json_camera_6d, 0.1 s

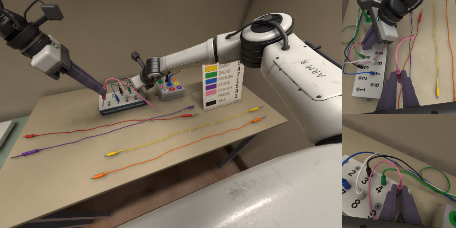R -181 -147 637, -49 5 87, 73 -52 44, 12. L -245 -85 411, 36 42 83, 53 65 -55, 12. Base. Camera 1303, 0 -65 -76
{"right": {"position": [-0.181, -0.147, 0.637], "rotation": [-0.479, -0.850, -0.220, 0.731, -0.525, 0.436], "gripper": 0.012}, "left": {"position": [-0.245, -0.085, 0.411], "rotation": [0.770, -0.638, -0.008, 0.530, 0.645, -0.551], "gripper": 0.012}, "base": [0.000, 0.000, 0.000]}

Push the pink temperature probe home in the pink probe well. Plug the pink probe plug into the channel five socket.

{"right": {"position": [-0.181, -0.146, 0.639], "rotation": [-0.479, -0.852, -0.213, 0.731, -0.521, 0.440], "gripper": 0.022}, "left": {"position": [-0.245, -0.086, 0.412], "rotation": [0.770, -0.639, -0.008, 0.530, 0.645, -0.551], "gripper": 0.000}, "base": [0.000, 0.000, 0.000]}
